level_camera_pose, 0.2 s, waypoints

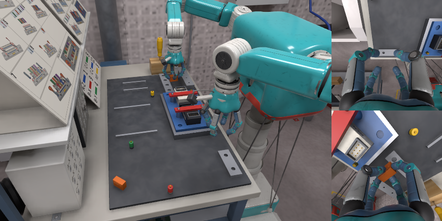R 40 531 981, -1 100 1, -22 -1 98, 11, tips 0 -11 121, 22 0 123, 0 13 122, -22 0 123. L 153 437 513, 0 100 0, -84 0 55, 45, tips 0 29 123, 29 0 123, 0 -29 123, -29 0 123. Base. Camera 636, 0 60 80, 100 -1 0
R510633495499600501478499598011t500500500i500500500m500500500r500500500 L538609378500600500416500555045t500500500i500500500m500500500r500500500 B500500500

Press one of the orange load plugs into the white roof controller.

R514628485500600500479500598000t500529475i456500461m500460460r544500461 L538609378500600500416500555044t500501500m500500501
